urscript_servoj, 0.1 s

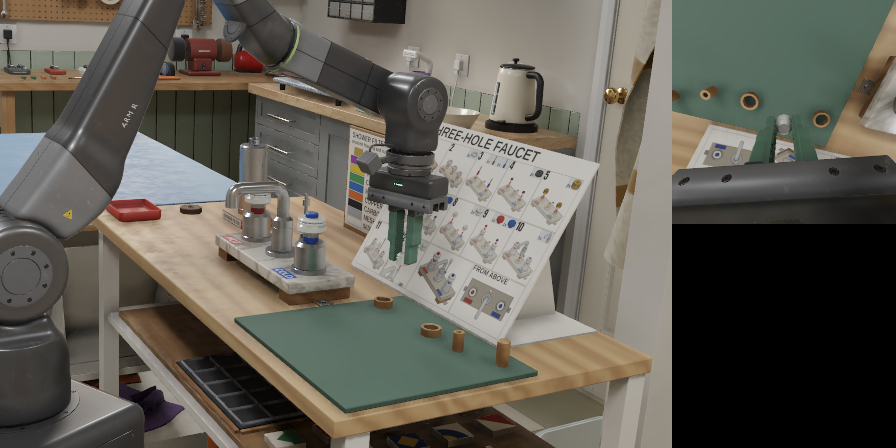R joints 22 39 72 -1 69 -15, 546 -272 117, 0 -1 -100, 13 99 -1, 17. Torso joints 391. Base. Camera -631 -896 495, 82 52 -25, 55 -84 6
servoj([0.3882, 0.6822, 1.2581, -0.0097, 1.1970, -0.2589])
rq_move(216)
set_torso([0.391])
set_base([0.000, 0.000, 0.0000])

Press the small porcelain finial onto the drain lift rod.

servoj([0.2937, 0.6664, 1.2363, -0.0013, 1.2413, -0.0803])
rq_move(254)
set_base([0.000, 0.000, 0.0001])
